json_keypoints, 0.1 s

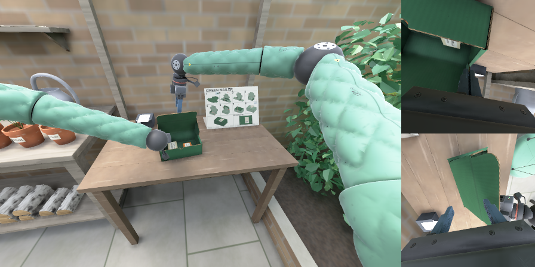R 854 0 1071, -2 14 -99, -99 -10 0, 69. L 790 115 919, 81 10 -57, -13 99 -1, 2. Base. Head -9 34. Camera 152 -13 1384, 81 -12 -57, -15 -99 0
{"right": {"points": [855.6, -16.7, 1190.2, 897.9, 4.7, 1071.4, 809.4, -4.5, 1071.5]}, "left": {"points": [691.8, 102.6, 987.9, 788.1, 126.0, 919.3, 791.1, 104.1, 919.5]}, "base": [0.0, 0.0, 0.000], "head": [-0.149, 0.599]}

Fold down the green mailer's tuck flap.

{"right": {"points": [852.1, -17.5, 1188.0, 894.6, 3.8, 1069.1, 806.0, -5.3, 1069.2]}, "left": {"points": [691.9, 103.0, 987.6, 788.3, 125.2, 918.9, 791.0, 105.2, 919.2]}, "head": [-0.148, 0.600]}
